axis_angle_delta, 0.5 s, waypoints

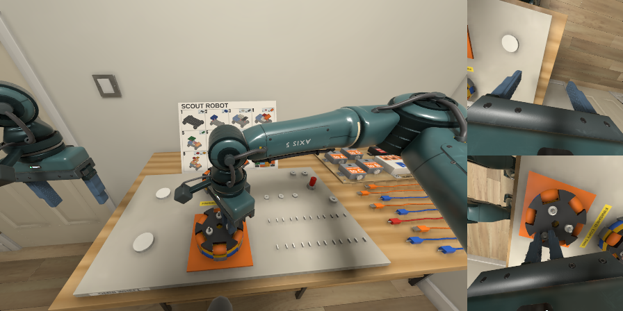R 344 -12 91, 0 0 -100, 86 51 0, 15. L 385 323 158, 0 0 -100, -1 100 0, 90. Base. Head -4 32. Camera 119 -6 425, 84 -6 -53, -7 -100 0

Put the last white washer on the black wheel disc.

right position: 0.0 0.0 -1.1; gripper: 0.8
left position: 0.0 0.0 0.0
base: 0.0 0.0 0.0
head: 0.1 0.2
